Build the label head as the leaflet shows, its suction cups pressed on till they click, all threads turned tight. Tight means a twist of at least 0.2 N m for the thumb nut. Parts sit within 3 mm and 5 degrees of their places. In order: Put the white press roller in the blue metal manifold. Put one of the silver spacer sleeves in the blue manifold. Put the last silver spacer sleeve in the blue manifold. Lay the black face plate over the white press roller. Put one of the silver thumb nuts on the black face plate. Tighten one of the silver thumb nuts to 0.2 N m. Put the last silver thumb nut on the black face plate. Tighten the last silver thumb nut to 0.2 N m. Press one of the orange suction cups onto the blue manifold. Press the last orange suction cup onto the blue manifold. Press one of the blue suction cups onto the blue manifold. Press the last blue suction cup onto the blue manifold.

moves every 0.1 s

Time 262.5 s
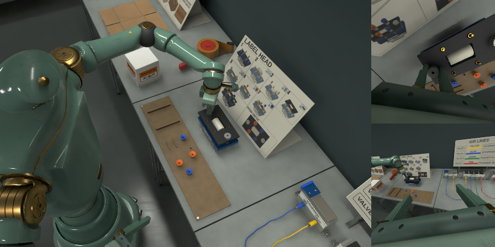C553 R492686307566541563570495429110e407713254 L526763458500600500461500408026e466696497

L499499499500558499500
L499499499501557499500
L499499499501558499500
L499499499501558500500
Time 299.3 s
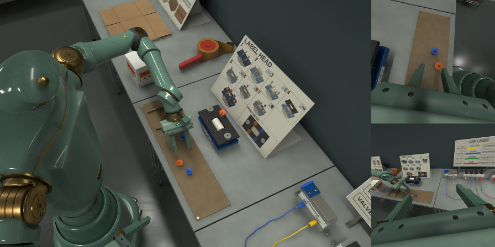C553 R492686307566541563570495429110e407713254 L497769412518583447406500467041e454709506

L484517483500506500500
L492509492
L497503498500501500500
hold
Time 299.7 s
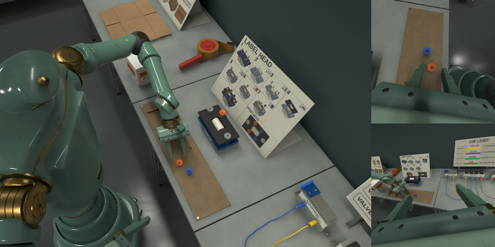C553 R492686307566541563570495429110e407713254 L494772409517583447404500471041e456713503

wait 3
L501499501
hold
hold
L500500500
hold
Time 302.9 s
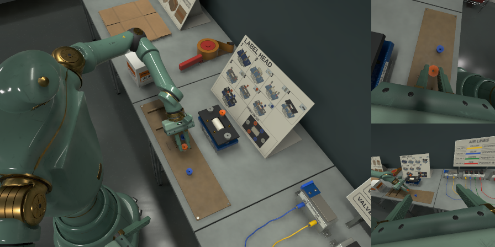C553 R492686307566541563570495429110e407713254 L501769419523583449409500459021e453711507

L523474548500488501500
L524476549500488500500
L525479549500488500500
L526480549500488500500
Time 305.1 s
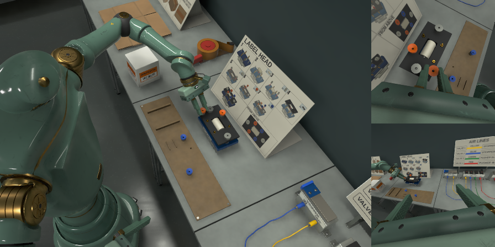C553 R492686307566541563570495429110e407713254 L519756450536583457423500436021e442701517

L508500489
L511500486
L511500486
L508502491
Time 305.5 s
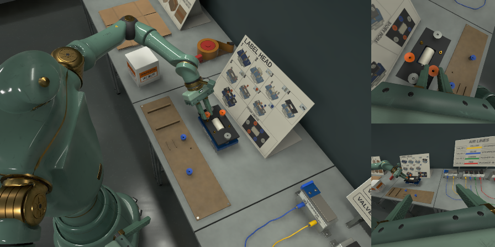C553 R492686307566541563570495429110e407713254 L523757444536583457423500436021e447702514

L503504496500500500500
L501506500
L500507500
L500507500
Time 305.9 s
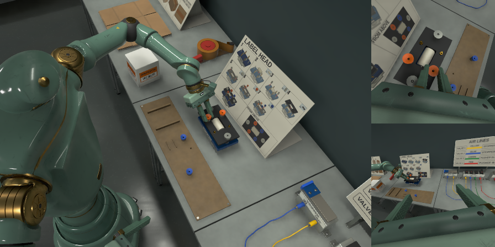C553 R492686307566541563570495429110e407713254 L524759444536583457423500436021e448703512

L499506500
hold
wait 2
L500502500
L500505500
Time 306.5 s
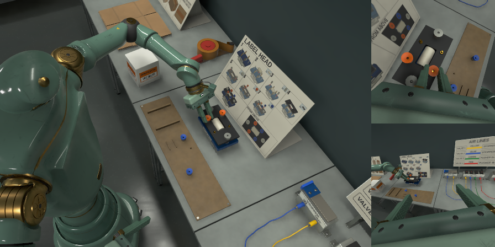C553 R492686307566541563570495429110e407713254 L524761444536583457423500436021e448704512

L500508500
L500510500
hold
hold
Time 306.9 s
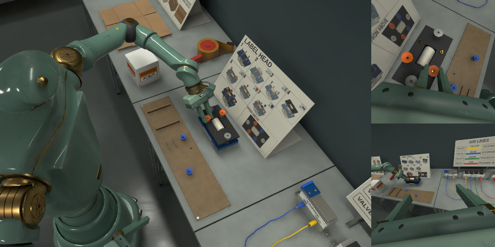C553 R491686307566541563570495429110e407713254 L524761444537582456423501436021e448704512

L500506500
L500502500
L500499500
L500496500501500501500
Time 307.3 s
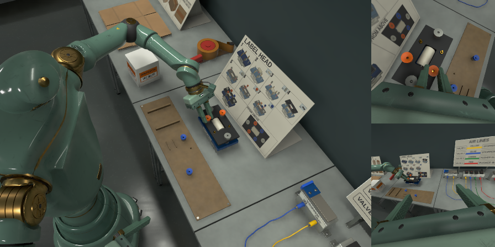C553 R492686307566541563570495429110e407713254 L524761444536583457423500436021e448704512

L500495500
hold
hold
L500495500500500499520
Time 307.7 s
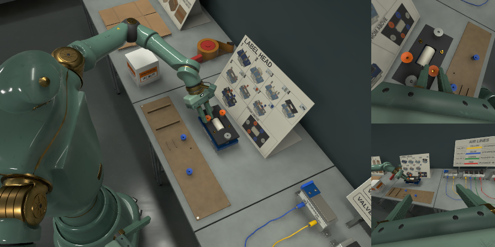C553 R492686307566541563570495429110e407713254 L524761444535584458423500436021e448704512

hold
hold
L499501500
hold
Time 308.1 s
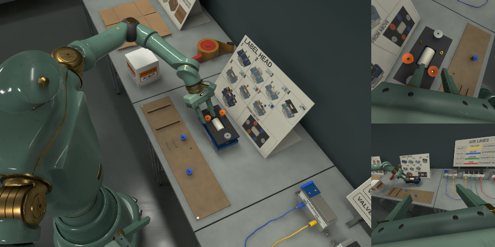C553 R492686307566541563570495429110e407713254 L524760444536583458423501436041e448704512

hold
hold
L499489500
L496480499
L482481497500502500500
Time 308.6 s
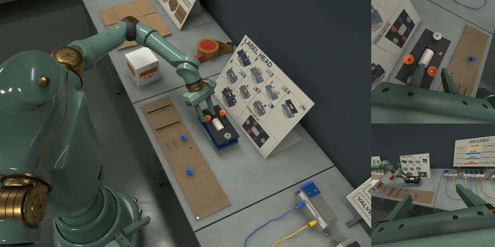C553 R492686307566541563570495429110e407713254 L523756444536583458423501436041e448702513

L465492495500503501500
L457509494500504501500
L457526494500504501500
L461536493500504501500
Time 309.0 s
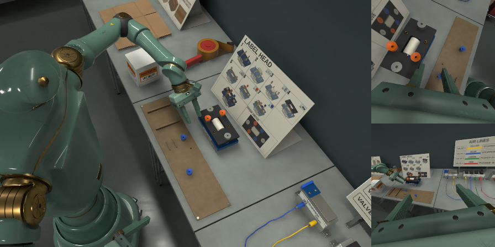C553 R491686307566541563570495429110e407713254 L508758441533584456420500440041e440702518

L466537493500503500500
L476531494500503500500
L486522496
L494511497
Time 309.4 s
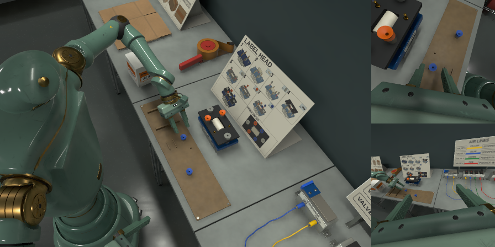C553 R491686307566541563570495429110e407713254 L497771439531583455418500443041e436706519

L498504499
hold
hold
hold
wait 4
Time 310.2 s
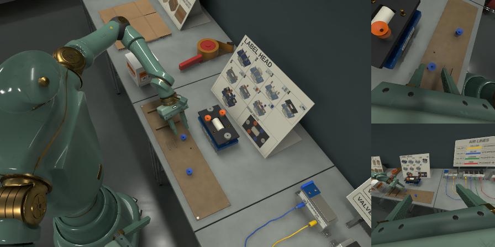C553 R492686307566541563570495429110e407713254 L497772439531584455418500443041e436706518

L502506498e505500497
L504513496
L504518495
L503519496
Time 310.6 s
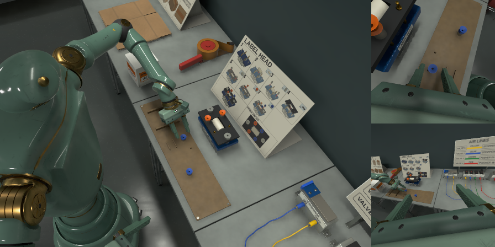C553 R492686307566541563570495429110e407713254 L498778437531584455418500443041e439708517

L503516496
L502513497
L501507498
hold
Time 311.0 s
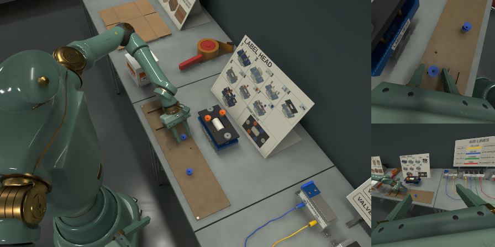C553 R492686307566541563570495429110e407713254 L499782436531583455418500443041e441711515

hold
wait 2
L499500500501500500460
L499500500501500500460
L500499500500500500462
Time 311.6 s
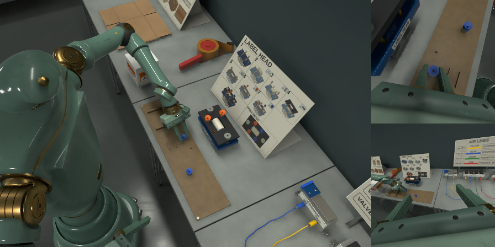C553 R492686307566541563570495429110e407713254 L500783436531584456418501443023e441711515

L499499499
hold
hold
hold
hold
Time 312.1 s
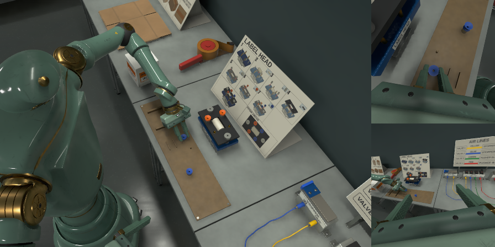C553 R492686307566541563570495429110e407713254 L500783436531584455418500443023e441711515

hold
hold
hold
hold
L498498498
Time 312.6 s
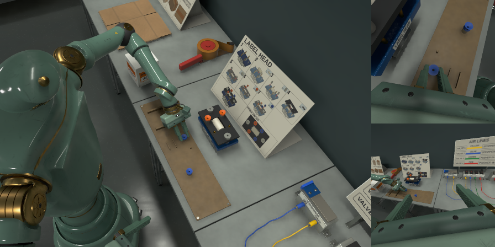C553 R492686307566541563570495429110e407713254 L500783436531584455418500443022e441711515

L498489498
L499476498
L502461499
L507453501500499500500
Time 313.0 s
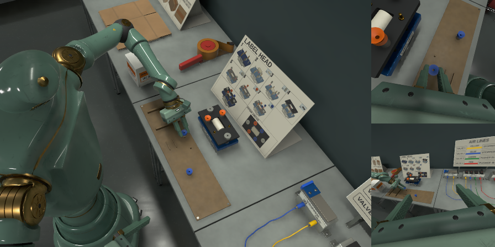C553 R491686307566541563570495429110e407713254 L500771436531584455418500443022e440708516

L515452504
L523454505500499500500
L533461507499499500500
L541471509500499500500
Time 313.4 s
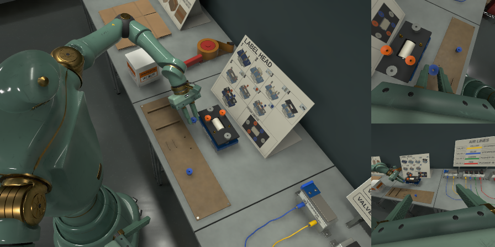C553 R491686307566541563570495429110e407713254 L511754439532584455419500442022e443702516

L548483511500498500500e522495487
L550494511e526496483
L550503510
L546510509500498499500
